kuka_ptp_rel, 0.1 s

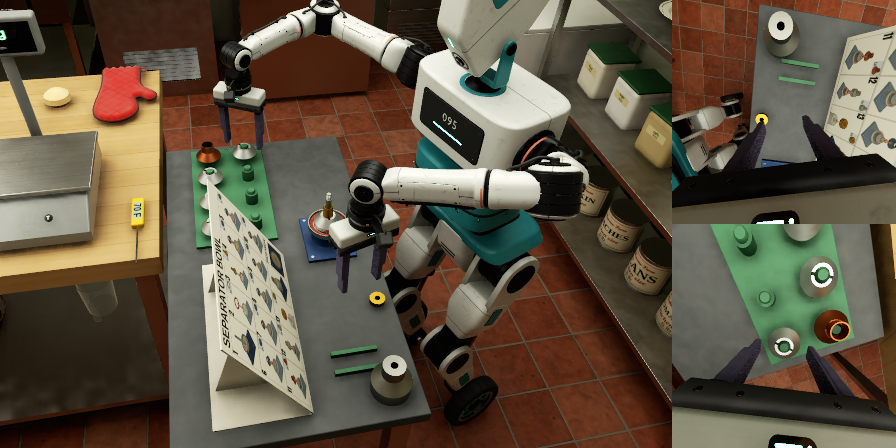R joints 112 73 -114 91 96 -88 -25, 446 -468 945, 0 0 -100, 66 -75 0, 84. L joints 127 29 -124 93 -59 77 -42, 482 161 1021, 0 0 -100, 100 -5 0, 68. Torso joints 357. Base. Camera 967 785 1953, -40 -59 -70, -85 53 4

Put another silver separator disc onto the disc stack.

R: PTP_REL {A1 -0.77, A2 0.01, A3 -0.14, A4 0.02, A5 -0.22, A6 0.88, A7 0.01}
